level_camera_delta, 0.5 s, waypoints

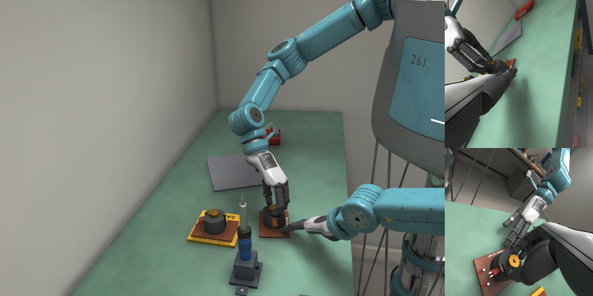R 94 524 733, 0 100 1, 42 1 -91, 26, tips 15 26 124, 21 67 125, 4 67 125. L 182 591 615, 0 100 -2, 59 -2 -81, 30, tips 56 -104 74, 27 -143 97, 4 -154 101. Base. Camera 587, -3 44 90, 100 7 0

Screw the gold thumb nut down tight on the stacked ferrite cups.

R500500500500377500499t500500500i500500500m500500500 L505510495494500494485t500500500i500500501m500519517 B500500500
